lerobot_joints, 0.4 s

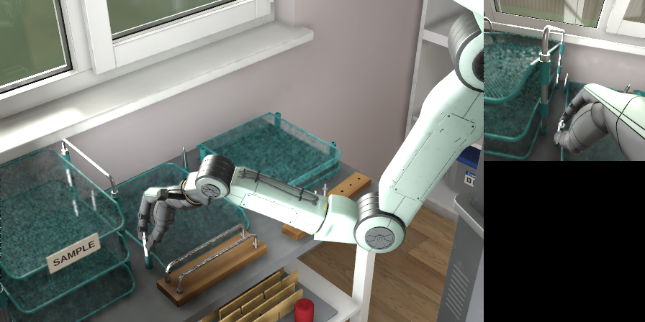R joints -64 15 97 -16 -70 61, 383 567 86, -9 43 -90, 98 21 0, 9, tips 20 36 149, 22 73 151, 8 54 77, -13 51 69. Torso joints 593. Base. Camera -743 680 1032, 79 -24 -56, -31 -95 -3
{"j1.pos": -64.0, "j2.pos": 14.9, "j3.pos": 96.5, "j4.pos": -15.9, "j5.pos": -70.1, "j6.pos": 60.6, "grip.pos": 8, "thumb_x.pos": 19.6, "thumb_y.pos": 35.8, "thumb_z.pos": 149.1, "index_x.pos": 21.7, "index_y.pos": 73.5, "index_z.pos": 150.9, "middle_x.pos": 8.1, "middle_y.pos": 53.8, "middle_z.pos": 76.5, "ring_x.pos": -13.5, "ring_y.pos": 51.5, "ring_z.pos": 68.5, "t1.pos": 592.9, "forward.pos": 0.0, "left.pos": 0.0, "turn_left.pos": 0.0}

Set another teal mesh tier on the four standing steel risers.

{"j1.pos": -64.0, "j2.pos": 15.9, "j3.pos": 99.4, "j4.pos": -15.6, "j5.pos": -73.8, "j6.pos": 59.5, "grip.pos": 21, "thumb_x.pos": 19.5, "thumb_y.pos": 26.3, "thumb_z.pos": 148.6, "index_x.pos": 19.2, "index_y.pos": 85.2, "index_z.pos": 149.6, "middle_x.pos": 8.1, "middle_y.pos": 52.9, "middle_z.pos": 84.0, "ring_x.pos": -13.5, "ring_y.pos": 48.9, "ring_z.pos": 79.3, "t1.pos": 592.9, "forward.pos": -0.1, "left.pos": 0.0, "turn_left.pos": 0.0}
